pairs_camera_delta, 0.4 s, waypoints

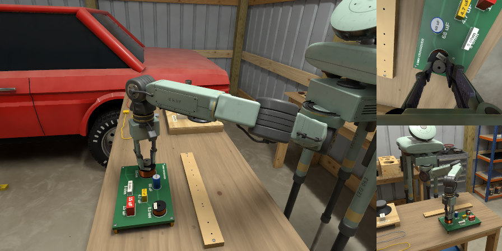R -140 114 737, -3 90 44, -88 18 -43, 30. Base. Camera 512, 3 -90 -44

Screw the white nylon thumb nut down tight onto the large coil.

position x=+0 y=+1 z=-1 rotation rx=-1.4 ry=+46.1 rz=+22.2 grip=-14 | base forward=+0 left=+0 turn_left=+0.0
